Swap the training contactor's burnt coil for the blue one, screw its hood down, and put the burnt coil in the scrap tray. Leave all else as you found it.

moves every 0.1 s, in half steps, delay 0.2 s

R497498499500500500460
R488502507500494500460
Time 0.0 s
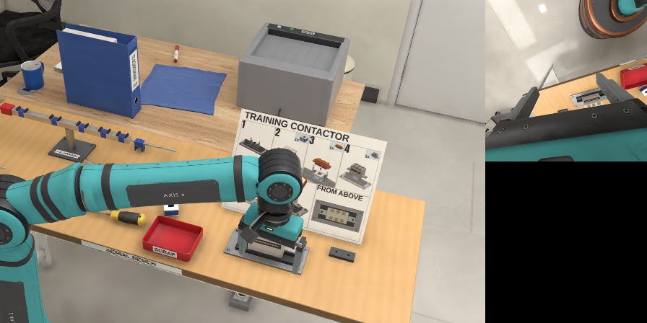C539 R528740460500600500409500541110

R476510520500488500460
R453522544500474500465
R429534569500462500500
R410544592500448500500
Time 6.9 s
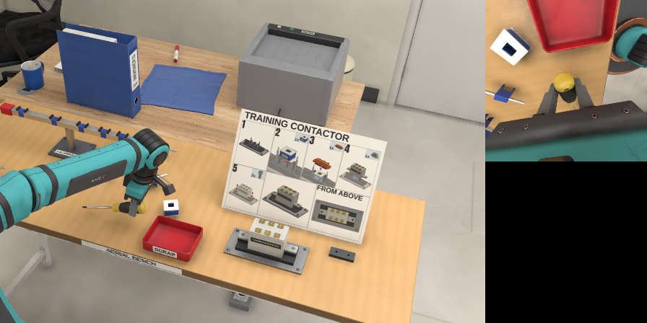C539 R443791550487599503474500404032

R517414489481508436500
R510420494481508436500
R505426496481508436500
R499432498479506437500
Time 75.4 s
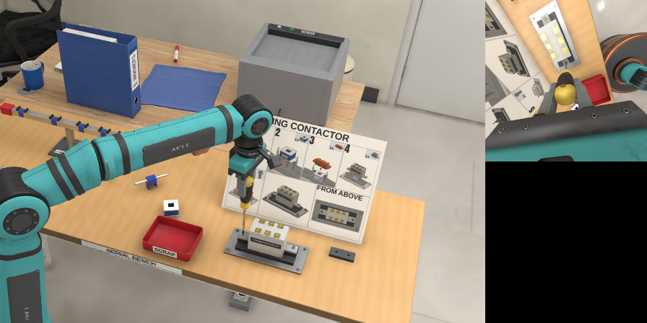C539 R517758535500600500468501405031

R497498499500492500500
hold
hold
hold
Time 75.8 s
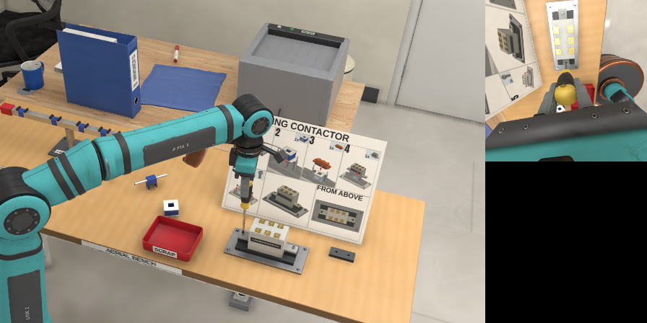C539 R517758535500600500485500401031

R496494500
R496490500500508500500
R497488499500546500500
R497490499500592500500
R498494501500628500500
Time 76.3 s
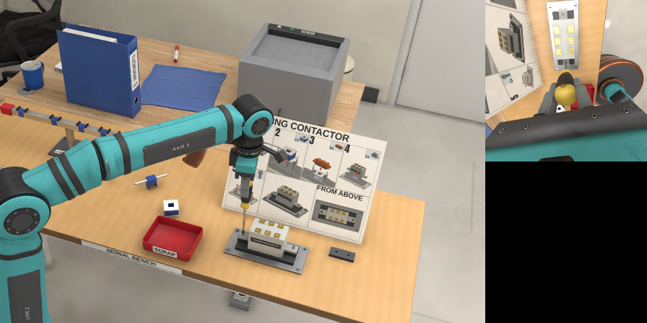C539 R517758535500600500483500401031

R498496501502644499500
R498496501502650499500
R499496498502652499500
R499496498502652499500
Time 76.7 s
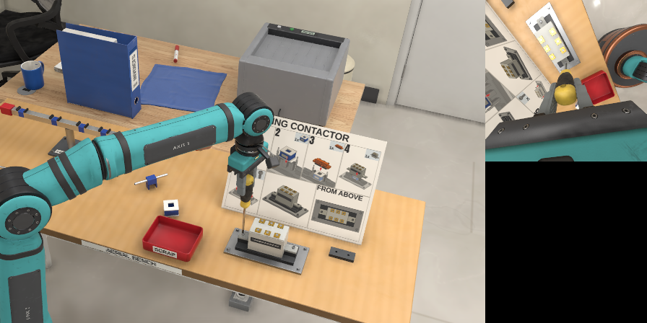C539 R517757535500600499427500432031

R499496498502652499500
R499496498502652499500
R499496498500654500500
R499496498500654500500
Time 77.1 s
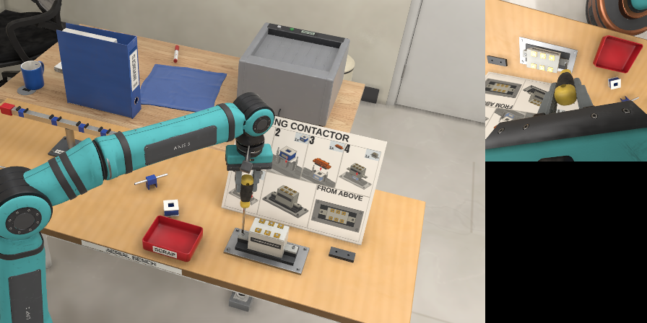C539 R517757535500600500400500508031

R499498498500654500500
R499498496499654498500
R497496497499652498500
R497496497499652498500
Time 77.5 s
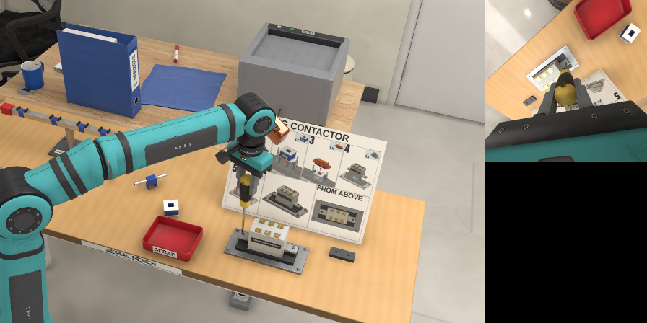C539 R517757535499600501439499579031

R497496497500652500500
R497498497500654500500
R497498497500654500500
R495496498498654501500
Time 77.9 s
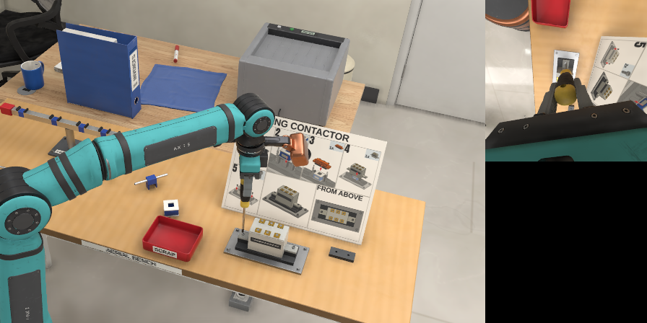C539 R517757535500600501517499599031

R495496498498652501500
R495496498501652502500
R496496500500652500500
R496496500500654500500
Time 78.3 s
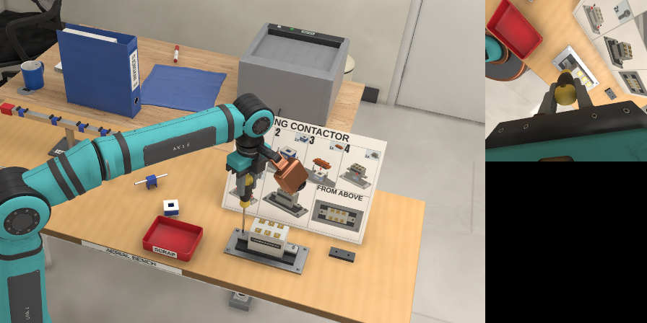C539 R517757535500600500585500553031

R496498500501654502500
R496502500501652502500
R496504500501634502500
R497504499500558500500
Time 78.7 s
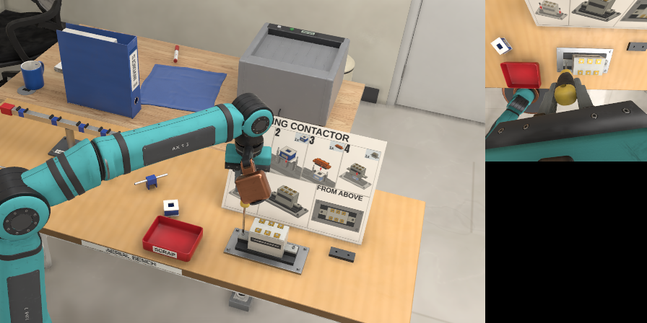C539 R517757535501600500596499473031

R497504499500472500500
R499502498500400500500
R499500498500366500500
R499500498500352500500
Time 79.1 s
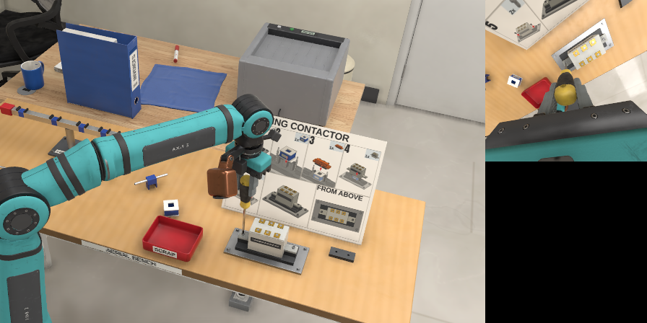C539 R517758535500600500585500448031

R497500499500348500500
R497498499500346500500
R498498501500346500500
R498498501500346500500
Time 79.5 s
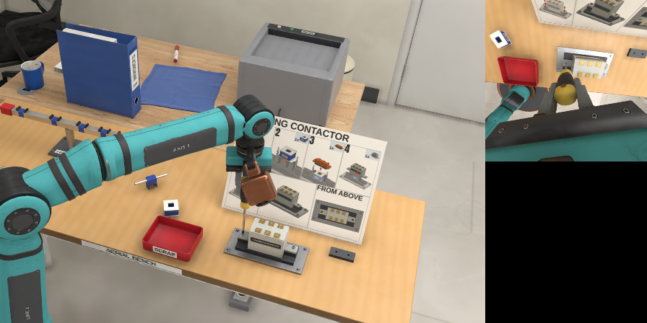C539 R517758535500600500597500523031

R498498501500346500500
R497498499500346500500
R496498501500346500500
R496498501500346500500
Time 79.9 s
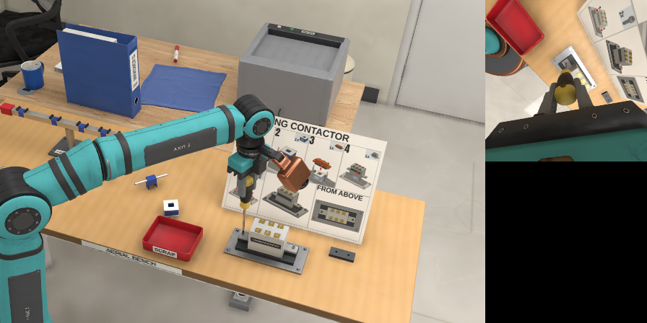C539 R517758535500600500548500588031

R496498501500346500500
R496498500501346502500
R496498500501346502500
R496498500501346502500
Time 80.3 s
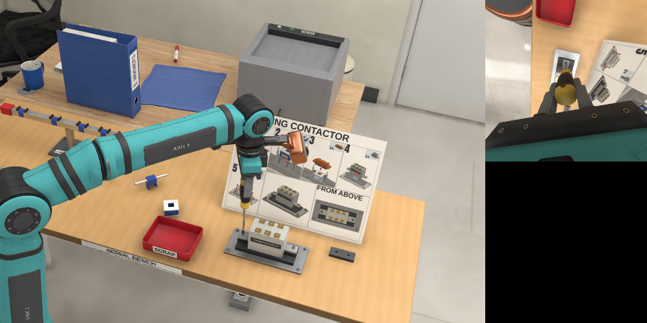C539 R517758535501600500467501594031

R496498500501348502500
R496498500499348503500
R496498500499348503500
R496498500498346501500
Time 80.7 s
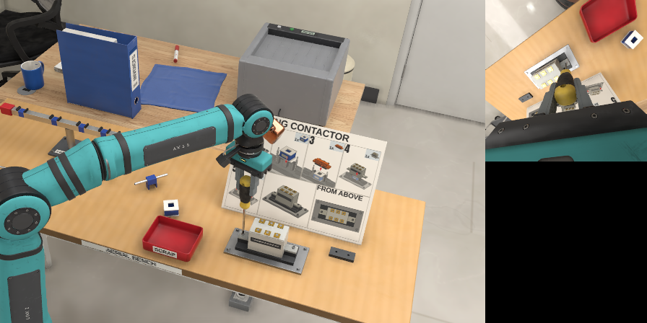C539 R517758535501600500408501539031

R495498498500346500500
R495498498500346500500
R495498498498348501500
R496498500498348501500
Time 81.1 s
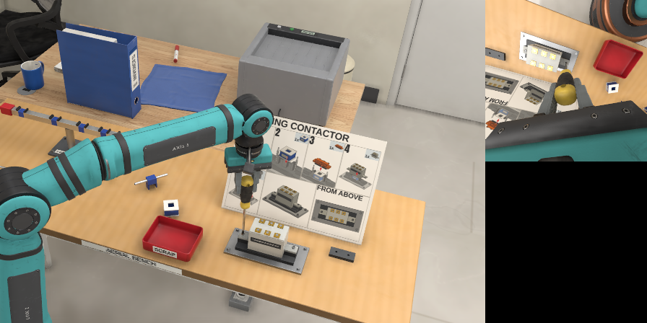C539 R517758535501600500409501458031

R497498499498354501500
R497498497498392501500
hold
hold
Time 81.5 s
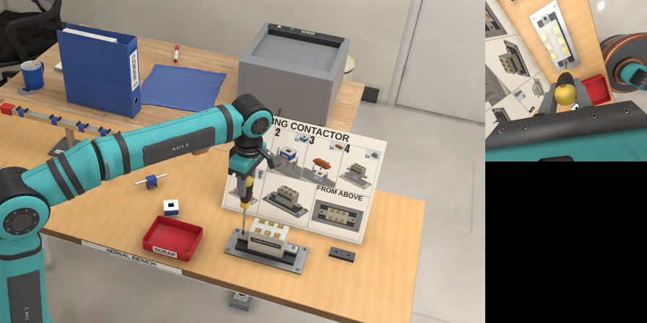C539 R517758535501600500468500405031

R497498499500492500500
hold
hold
hold
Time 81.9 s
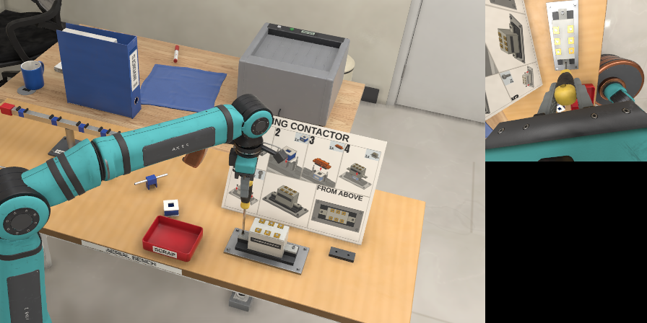C539 R516758535501600500485500401031

R496494500
R496490500500508500500
R497488499500546500500
R497490499500592500500
R498494501500628500500
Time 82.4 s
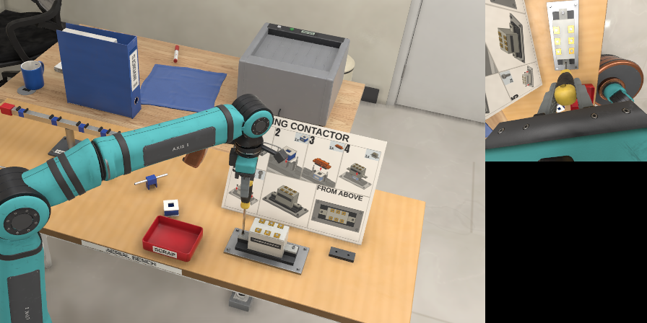C539 R516758535500600500483500401031

R498496501500644500500
R498496501502650499500
R500496500502652499500
R499496498502652499500
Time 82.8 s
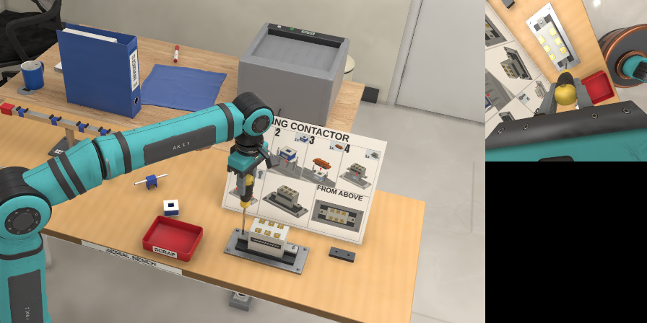C539 R517757535500600499427500432031

R499496498502652499500
R499496498502654499500
R499496498500654500500
R499496498500654500500
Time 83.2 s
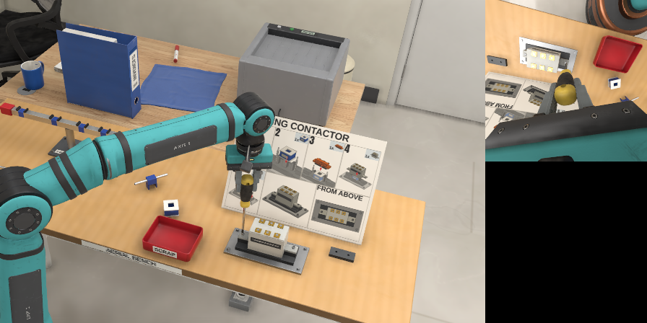C539 R517757535500600500400500508031

R499498498499652498500
R499498496499652498500
R497496497499652498500
R497496497500654500500
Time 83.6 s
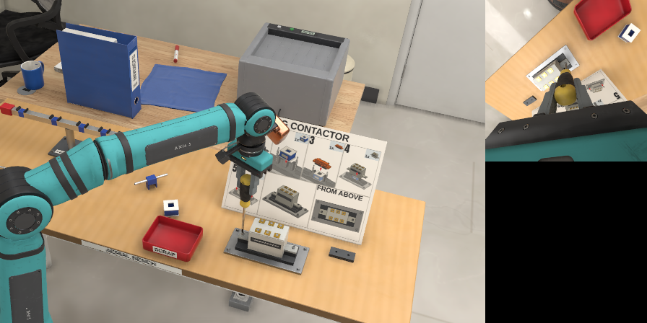C539 R517757535500600500439499579031

R497496497500654500500
R497496497500654500500
R497496497498652501500
R495496498498652501500
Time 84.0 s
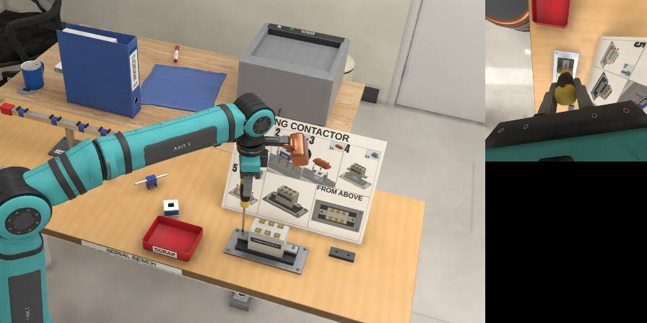C539 R517757535500600501518499598031

R495498498498652501500
R495498498500654500500
R495498498500654500500
R496496500500654500500
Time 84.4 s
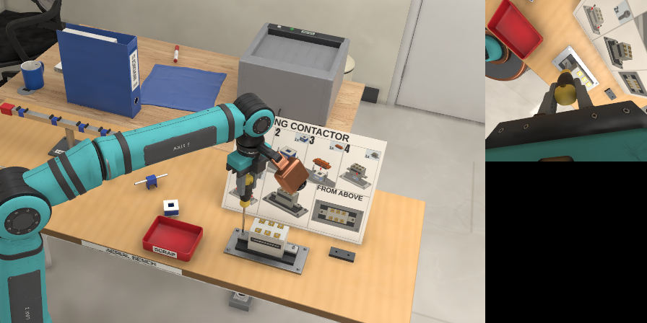C539 R517757535500600500584500554031

R496498500501652502500
R496500500501650502500
R496504500501634502500
R497504499500560500500
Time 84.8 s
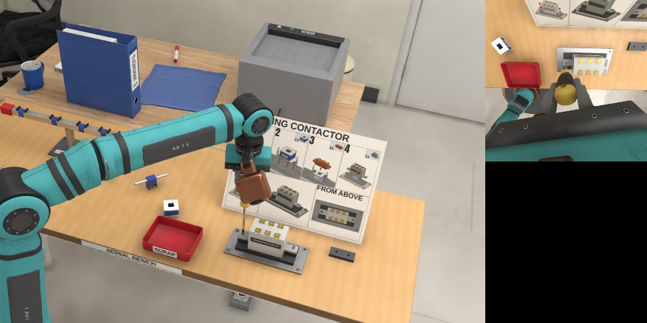C539 R517757535501600500596500474031

R497504499500472500500
R497502499500400500500
R499500498500366500500
R499500498500352500500
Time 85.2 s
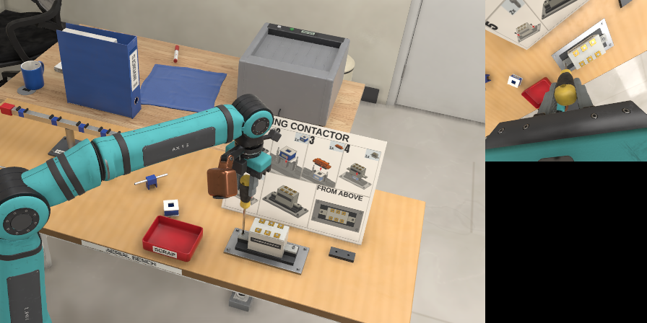C539 R517758535501600500585500448031

R500498500500348500500
R498498501500346500500
R498498501500346500500
R498498501500346500500
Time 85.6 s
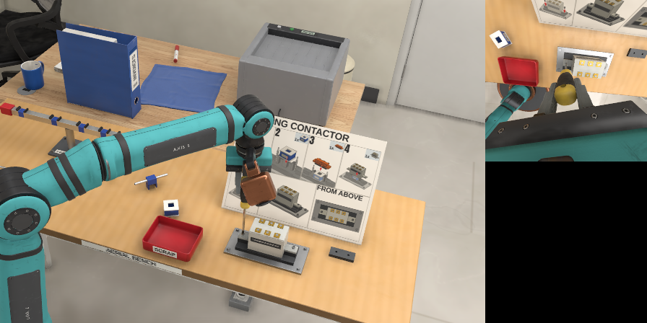C539 R517758535500600500597500523031

R497498499500346500500
R497498499500346500500
R496498500500344500500
R496498501501344502500
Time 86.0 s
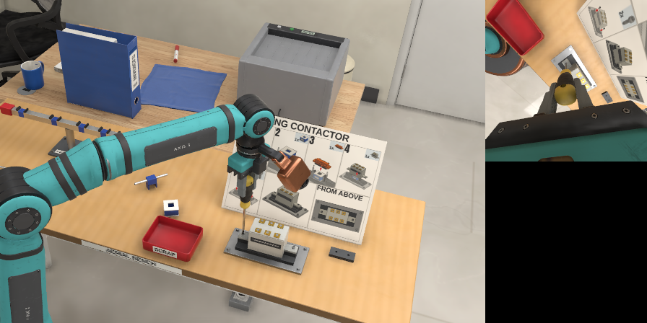C539 R517758535500600500548500587031

R496498501501346502500
R496498501501346502500
R496498500501346502500
R496498500501346502500
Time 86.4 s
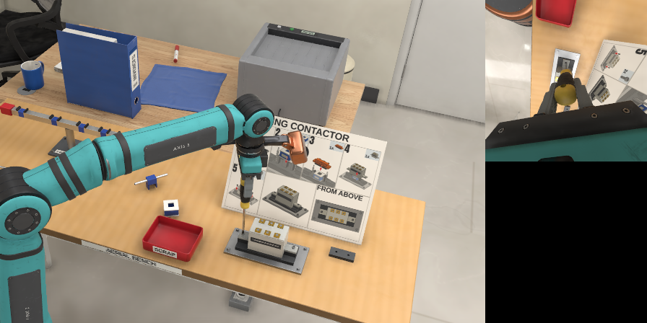C539 R517758535501600500467500594031

R496498500501346502500
R496498500501348502500
R496498500501348502500
R496498500500348500500
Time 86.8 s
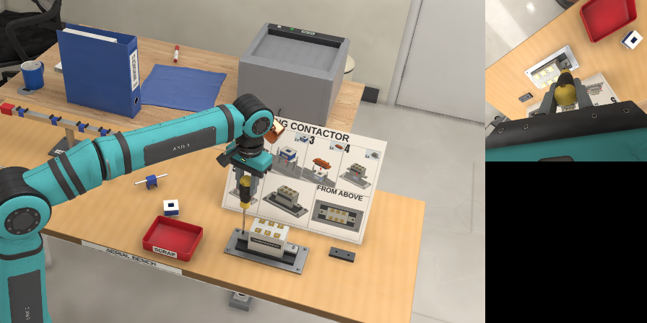C539 R517758535501600500408501539031

R496498500498346501500
R495498498498346501500
R495498498498346501500
R495498498500348500500
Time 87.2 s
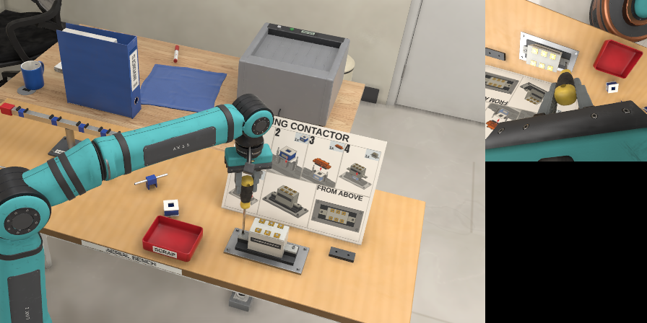C539 R517758535501600500409501458031

R495498498500356500500
R497498499498394501500
R497498499498438501500
hold
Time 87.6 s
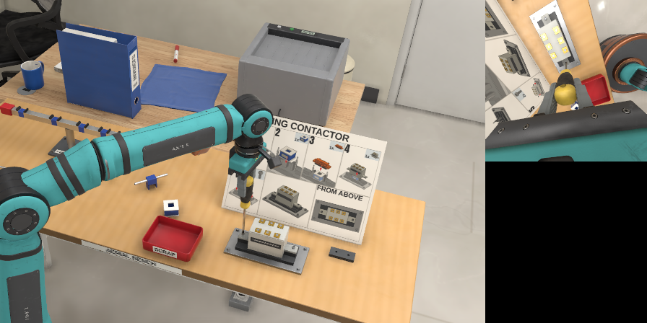C539 R516758535501600500468501405031

hold
hold
hold
R497494499
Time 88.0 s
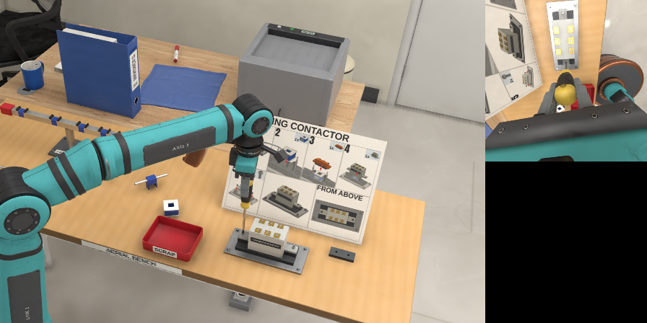C539 R517758535500600500485500401031

R497490499500508500500
R497488499500546500500
R497490499500590500500
R498494501500628500500
R498496501502644499500
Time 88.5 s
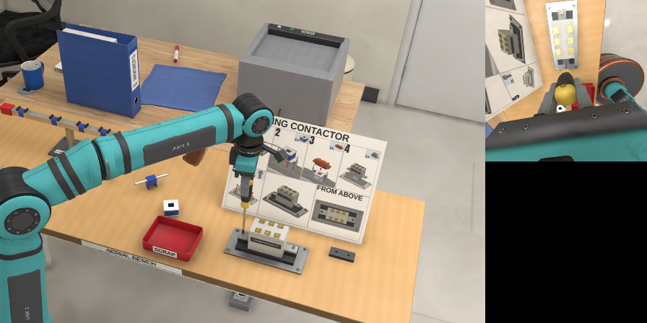C539 R517757535500600500474500403031

R498496501502650499500
R497496499502652499500
R499496498502652499500
R499496498502654499500
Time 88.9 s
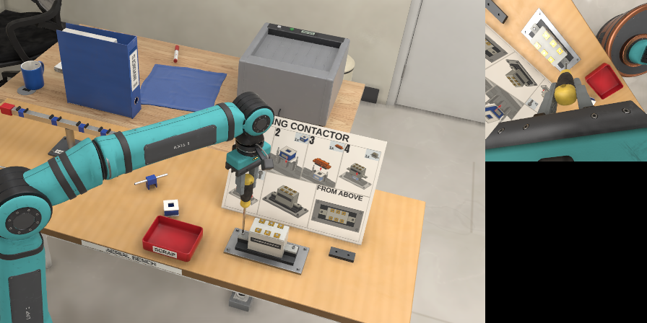C539 R517757535500600500414500448031

R499496498500654500500
R499496498500654500500
R499496498500652500500
R499496498499652498500
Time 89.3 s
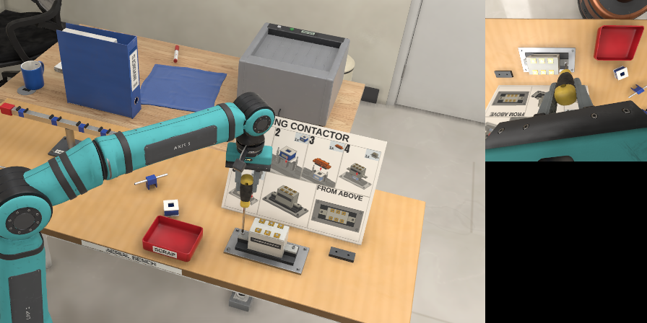C539 R517757535499600500404499529031

R497496497499652498500
R497498497499654498500
R497498497500654500500
R497498497500654500500
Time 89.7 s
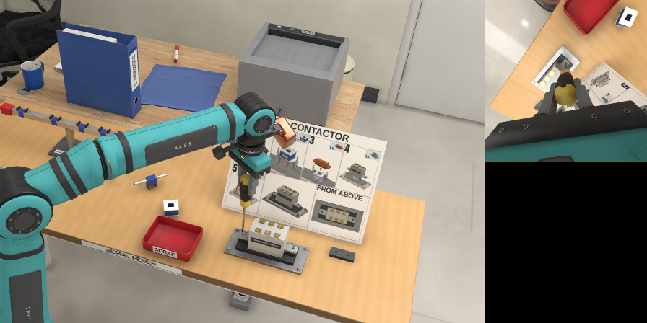C539 R517757535500600500456500590031

R497496497500652500500
R497496497498652501500
R497496497498652501500
R497496497498654501500
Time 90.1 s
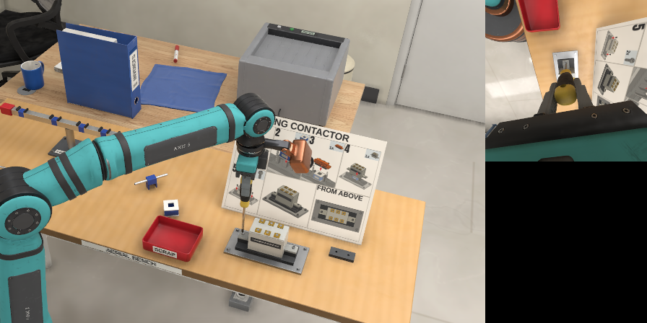C539 R517757535500600501537499593031

R495496498500654500500
R495496498500654500500
R494498500500652500500
R496498500501652502500
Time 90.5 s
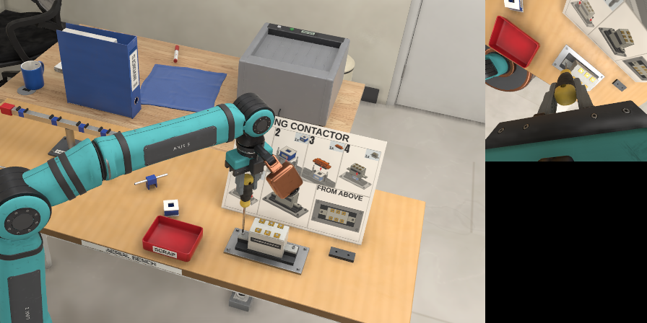C539 R517757534500600500594500535031

R496502501501650502500
R496504500501634502500
R496504500500560500500
R497504499500472500500
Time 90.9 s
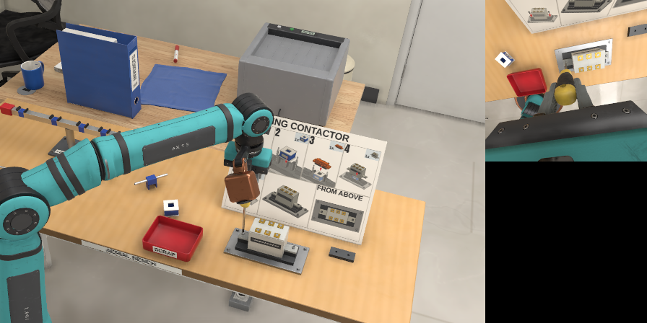C539 R517757535500600500589500455031

R497500499500400500500
R499500498500366500500
R499500498500352500500
R499500498500348500500
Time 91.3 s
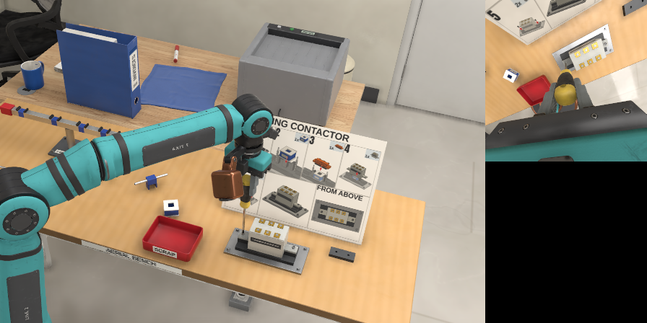C539 R517758535501600500593500464031

R497498499500346500500
R498498501500346500500
R498498501500346500500
R498498501500346500500
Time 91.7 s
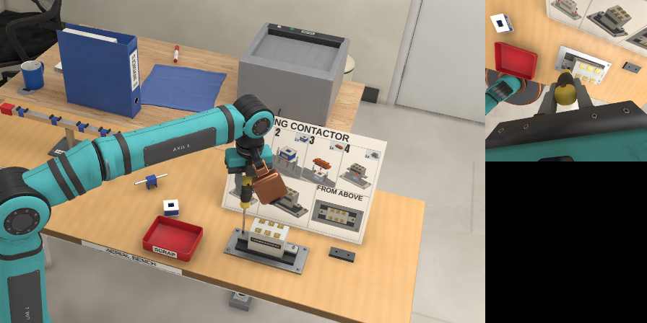C539 R517758535500600500590500543031

R498498501500346500500
R498498501500346500500
R496498501500346500500
R496498500501346502500
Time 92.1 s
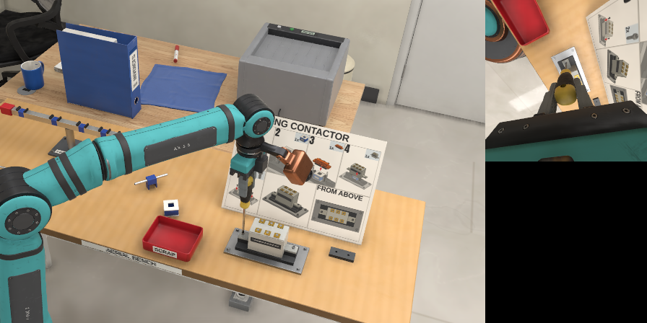C539 R517758535501600500529500596031

R496498500501346502500
R496498500501346502500
R496498500501348502500
R496498500501348502500
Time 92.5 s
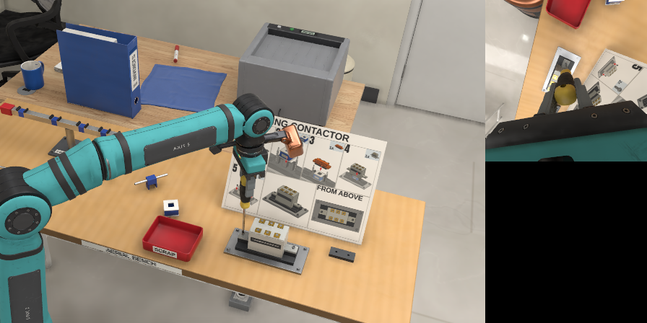C539 R517758535501600500448500585031

R496498500501348502500
R496498500498346501500
R496498500498346501500
R496498500498346501500
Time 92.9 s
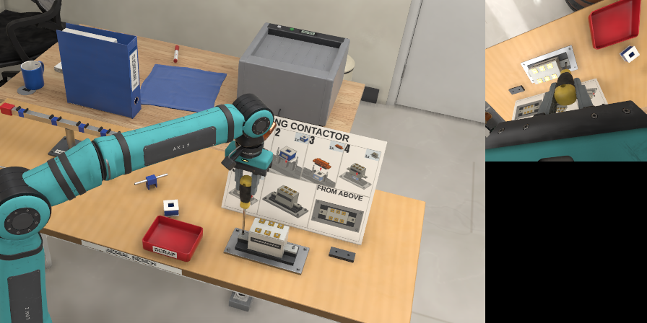C539 R517758535501600500402501520031

R495498498498348501500
R495498498498348501500
R495498498500348500500
R497498497498354501500
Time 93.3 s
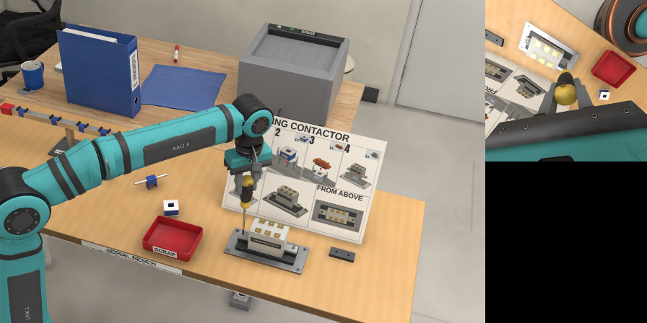C539 R517758535501600500420501440031

R497498499498392501500
R497498499
hold
R497498499500492500500
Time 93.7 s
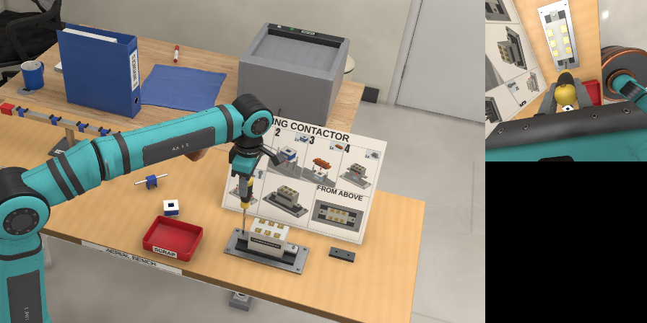C539 R517758535500600500479500402031

hold
hold
hold
R496494500
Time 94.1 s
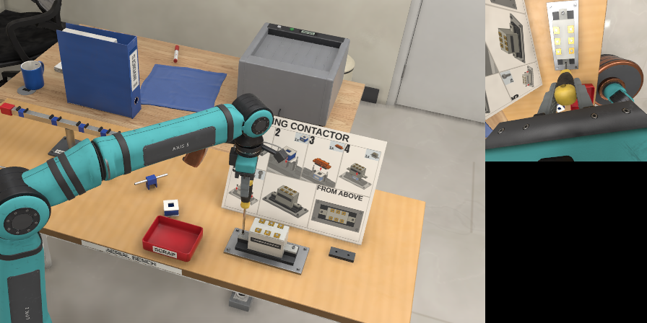C539 R517758535500600500485500401031

R496490500500508500500
R496488500500546500500
R497490499500592500500
R498494501500628500500
R500496500502644499500
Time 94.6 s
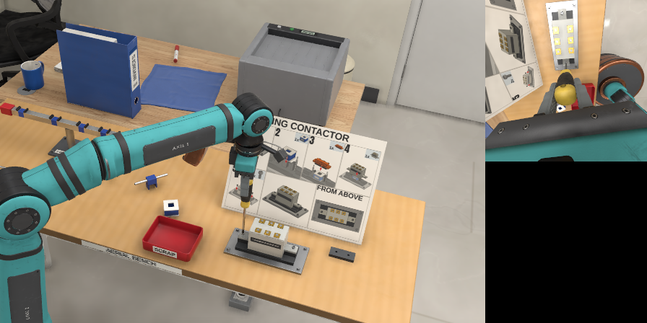C539 R516757535500600500474500403031

R500496500502650499500
R499496498502652499500
R499496498502652499500
R499496498502652499500
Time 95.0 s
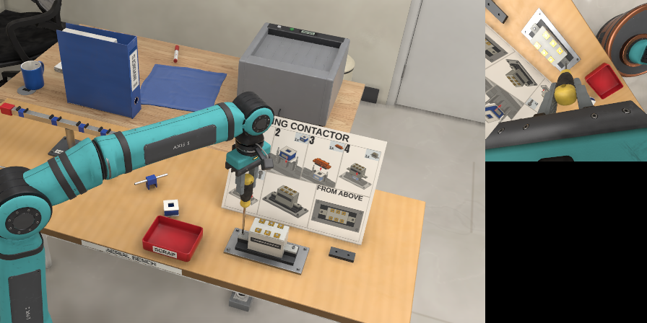C539 R517757535500600500414500448031

R499496498500654500500
R499496498500654500500
R499496498500654500500
R497496499499652498500
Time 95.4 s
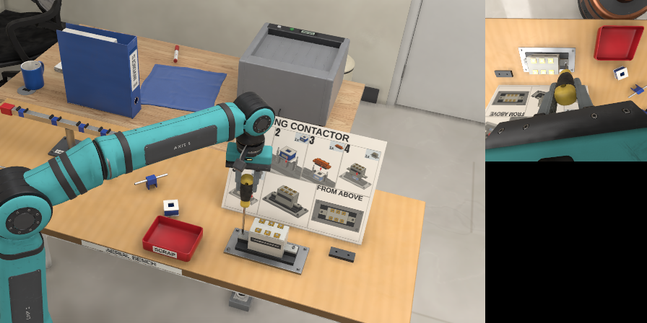C539 R517757535499600500404499528031

R497496497499652498500
R497498497499652498500
R497498497500654500500
R497498497500654500500
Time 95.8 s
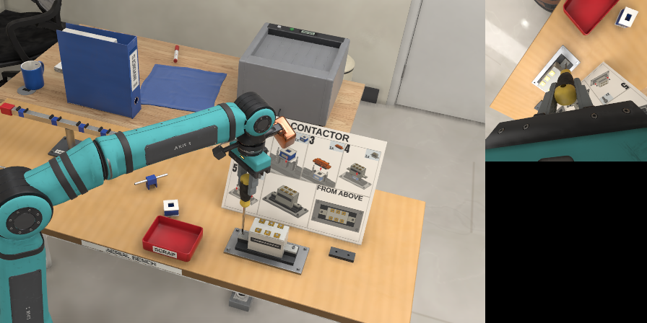C539 R517757535500600500456500590031

R497496497500654500500
R497496497498652501500
R497496497498652501500
R495496498498652501500
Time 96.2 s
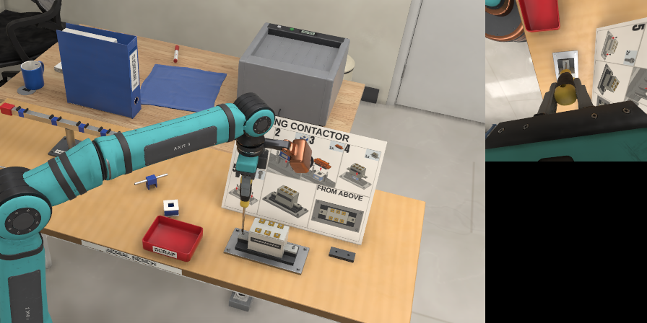C539 R517757535500600501538499593031

R495496498500654500500
R495496498500654500500
R496498500500654500500
R496498500501652502500
